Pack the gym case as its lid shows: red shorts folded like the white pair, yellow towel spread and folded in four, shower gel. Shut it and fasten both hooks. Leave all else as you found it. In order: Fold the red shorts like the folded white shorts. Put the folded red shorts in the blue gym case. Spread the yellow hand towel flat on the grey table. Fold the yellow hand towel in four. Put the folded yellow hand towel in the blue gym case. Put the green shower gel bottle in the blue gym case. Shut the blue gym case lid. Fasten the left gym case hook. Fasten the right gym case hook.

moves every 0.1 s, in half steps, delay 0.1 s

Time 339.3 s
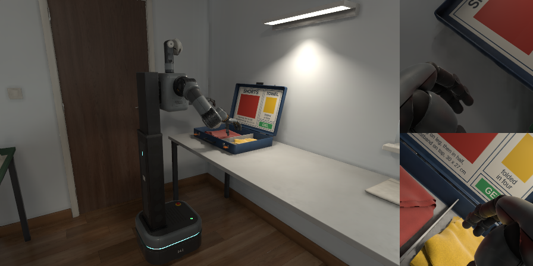C515 R561610677523596519574471561080t517498623i528595625m506595625r483595621e517565564 L527589818552579532420559485041t516482624i526425625m506425625r485424621e406572760

L532536507483478511500e576558460
L531536495481482510500e573546462
L529536486481484510500e567536463
L528534482483486511500e563528465
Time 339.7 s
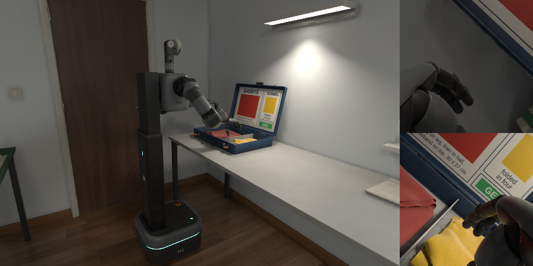C515 R561610677523596519574471561080t517498623i528595625m506595625r483595621e517565564 L534597819540587528420548465041t516482624i526425625m506425625r485424621e422582752

L526530478485488511500e557522469
L522524478487492509500e548514474
L518520479489494507500e538510479
L513514483492496505500e527506484
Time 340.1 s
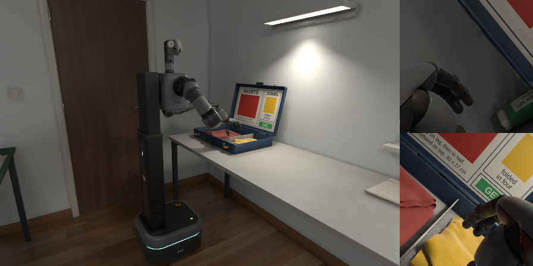C515 R561610677523596519574471561080t517498623i528595625m506595625r483595621e517565564 L539604814532592521420538454041t516482624i526425625m506425625r485424621e432586746

L507508491494498503500e519504492
L502502496
hold
hold
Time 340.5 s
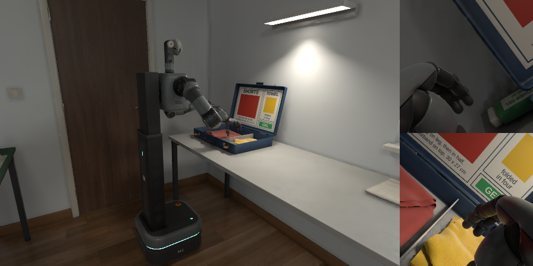C515 R561610677522596519574471561080t517498623i528595625m506595625r483595621e517565564 L540605812530594518420535451041t516482624i526425625m506425625r485424621e434586744

R500498494502498500500t500502500i500501500 L500500500
R508490473502490498500r500497500e501456468 L506502500498500502500t500501500i500499500m500499500r500499500
R514482447502482498500t500508501i500497500m500498500r500495500 L514504501496502502500t500503500i500497500m500497500r500498500
R517478437502478498500t500503500i500499500r500499500 L516504501496504502500r500497500
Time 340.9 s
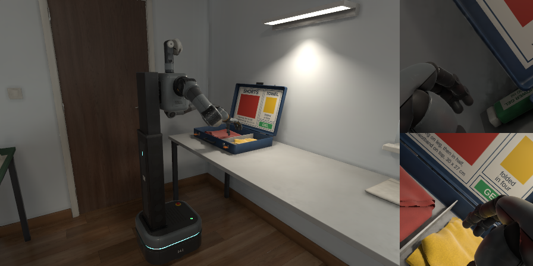C515 R563608671522595521569469566078t517501624i528595625m506595625r483593621e516556557 L542606812529594516419533451042t516483624i526424625m506424625r485424621e436586745

R517478437502476498500t500505500i500497500m500495500r500496500 L516504501496504502500
R517478437504476498500i500497500m500495500r500496500 L516504501494504500500t501502500i500498500m500498500r500497500
R519478437504478498500t500504500i499494500m500495500 L516506503494504500500t501502500i500498500m500498500
R517478437502476498500t500503500i500497500m500495500r500496500 L514506503494502500500t500503500i500497500m500497500r500497500
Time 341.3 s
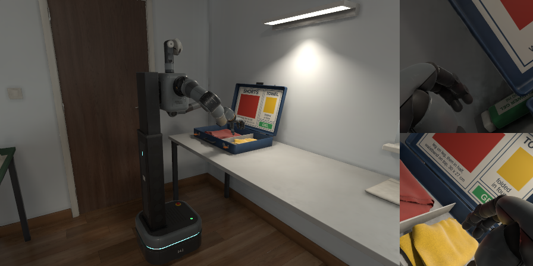C515 R566604659520594527557467575069t517505624i528592625m506590625r484589621e514540550 L545607812529595512418531452047t517485624i526422624m506421625r485421621e438584747

R517480437502476498500t500504500i500495500m500495500r500496500 L516504501494502500500
R510490429504474498500t500504500m500495500r500495500 L516504501494504501500t500503500i500497500m500497500r500497500
R503500420506472497500t500504500i500495500m500495500r500495500 L516504501496504502500
R501504416506472497500t500504500m500495500r500495500 L514506501496504500500t500503500i500497500m500497500r500497500
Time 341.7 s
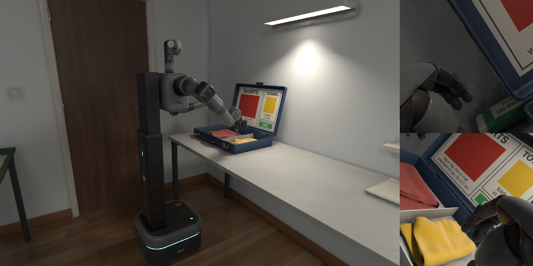C515 R569601644515593532541464584059t517510624i527586625m506584625r484584621e506528544 L548608813529596507416528453053t517488624i527419625m506418625r484418621e441582749

R501504416506472499500t500504500i499494500m500495500r500495500 L514506501494504500500
R499504416506472499500t500504500i500496500m500496500r500496500 L516504503494502500500t500503500i500497500m500497500r500497500
R499506414506472499500t500504500i500496500m500495500r500495500 L518506503494502501500
R501506416506472500500t500504500i500495500 L518504501494504501500t500503500i500497500m500497500r500497500
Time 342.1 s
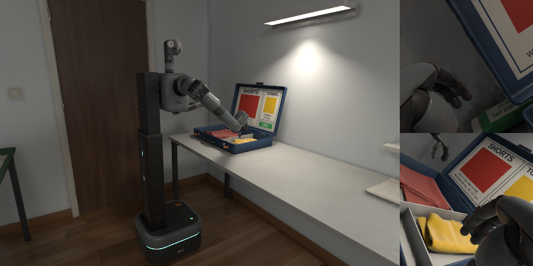C515 R568601626510591540521459589049t517514624i527581625m506579625r485579621e499525542 L551610813529596502415526454059t517491624i527416625m506415625r484415621e445580751

R500506422506474500500t500504500i500495500r500497500 L514504501496504500500
R500504450504484500500i500497500 L508502501t500502500
Rt501512498i499493499m500496499 L502500500498500500500
Rt500502500i500497500m500499500
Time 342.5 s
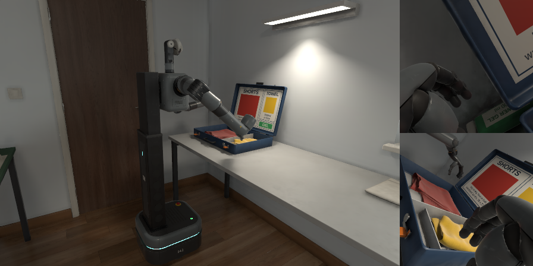C515 R568602613503590544507456589041t517518624i526576625m506575625r485576621e499525542 L554610813528596499414525455063t517493624i527413625m506413625r484413621e448577752

Rt500499500i500499500
Ri500502500m500502500
Rm500501500
R502502500 L500500500
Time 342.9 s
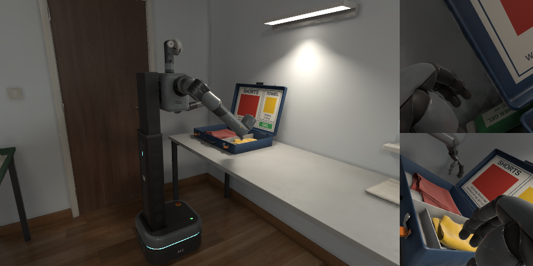C515 R568602613503590544507456590039t517519623i526574625m506575624r485575621e499525542 L554610813528596498414524454064t517493624i527413625m506413625r484413621e448577752

hold
hold
hold
Re494504500
Re496508500 Le500504502
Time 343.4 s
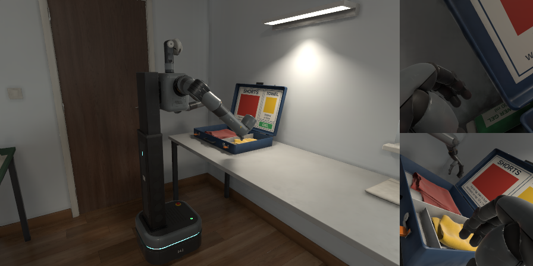C515 R568602613503590544507456590040t517519623i526575625m506575624r485575621e499525542 L554610813528596498414524454064t517493624i527413625m506413625r484413621e448577752

hold
Re496508498 Le500514504
R500498502e494512498 Le500520504
Re492514497 L498498500e500524504
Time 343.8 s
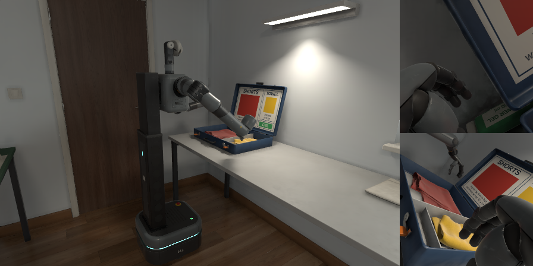C515 R568602613503590544507456590040t517519623i526575625m506575624r485575621e498527541 L554611813528596498414524454064t517493624i527413625m506413625r484413621e448580753

Re492516497 Le500524506
Re490520497 Le499526508
Re490522497 Le501530508
R500498500500498500500e490524497 Le503532508
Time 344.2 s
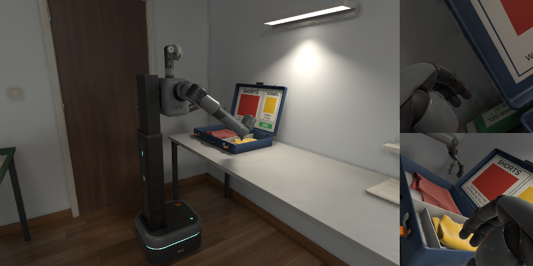C515 R568602613503590544507456590040t517519623i526575625m506575624r485575621e496531541 L554610813528596498414525454064t517493624i527413625m506413625r484413621e448586754

Re488528497 Le503532508
Re488530497 Le503532508
R500500502e488530497 Le503532508
Re488534497 Le503530508
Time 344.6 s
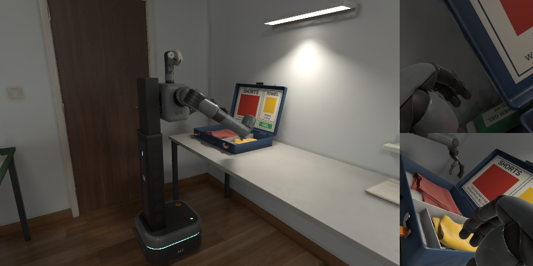C515 R568602613503590544506456590040t517519623i526575625m506575624r485575621e494536540 L554610813528596498414525454064t517493624i527413625m506413625r484413621e448591755

Re486540497 Le505530508
Re486544497 Le505530508
Re488546497 Le505530508
Re488544497 L498500500e505530508
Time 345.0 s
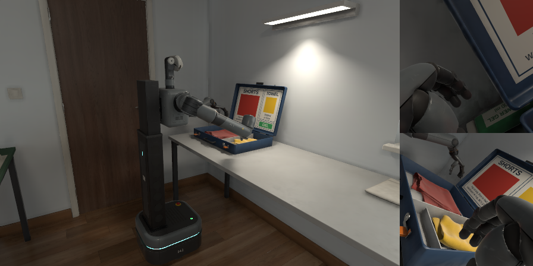C515 R568602614503590544506456590040t517519623i526575625m506575624r485575621e491545540 L554610813529596498415525454064t517493624i527413625m506413625r484413621e449598757

R502500500e490542499 Le505528508
Re494536500 Le505522508
Re494530500 Le505518506
Re496526500 Le505516506
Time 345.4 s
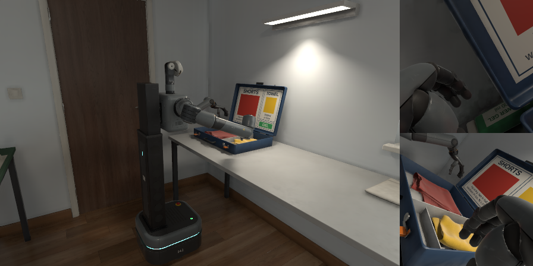C515 R568602613503590544506456590040t517519623i526575625m506575624r485575621e489554539 L554610814528596498415525454064t517493624i527413625m506413625r484413621e451604759

Re496522500 Le504514504
R500502500
Re498510500 L500502500e502508502
hold
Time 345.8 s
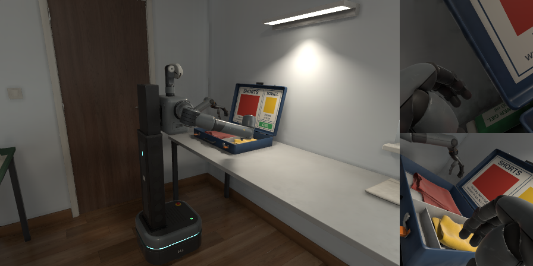C515 R568602613503590544506456590040t517519623i526575625m506575624r485575621e488558539 L554610814528596498415525454064t517493624i527413625m506413625r484413621e452607760

hold
hold
hold
L515514507498502504500t500501500i500499500m500499500
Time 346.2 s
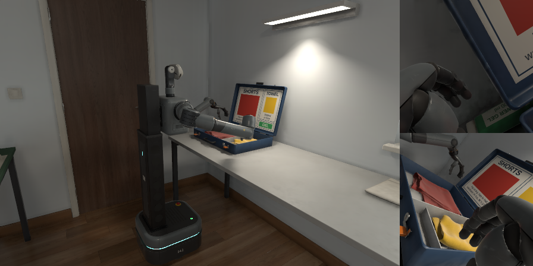C515 R568602613503590544506456590040t517519623i526575625m506575624r485575621e488559539 L554610814528596498415525454064t517493624i527413625m506413625r484413621e452607760

L533526513494502505500t500502500r500499500
L543530516492500505500
L543530516492500505500i500498500m500498500r500498500
L543528516494502505500
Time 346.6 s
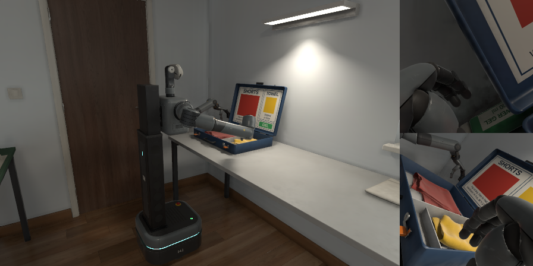C515 R568602613503590544506456590040t517519623i526575625m506575624r485575621e488559539 L561616816525597493413519454066t517495624i527413625m506412625r484412621e458603761

L539530515494502505500i500499500m500499500
L531532511496500504500
L522536506
L518538503500500502500
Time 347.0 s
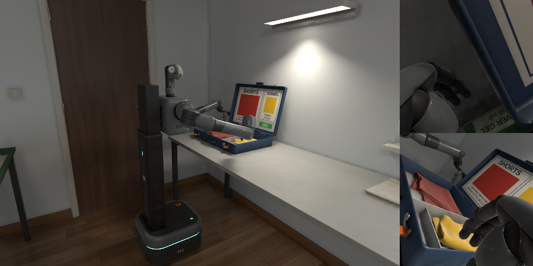C515 R568602613503590544506456590040t517519623i526575625m506575624r485575621e488559539 L568623819521597489412513454068t516495624i527411625m506411625r484411621e467594760

L516534503
L510520503500498502500
hold
hold
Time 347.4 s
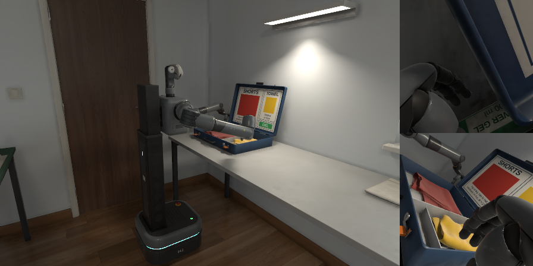C515 R568602613503590544506456590040t517519623i526575625m506575624r485575621e488559539 L571629819519597488412512453068t516495624i527411625m506411625r484411621e471591759

hold
hold
L500504500
L502510500
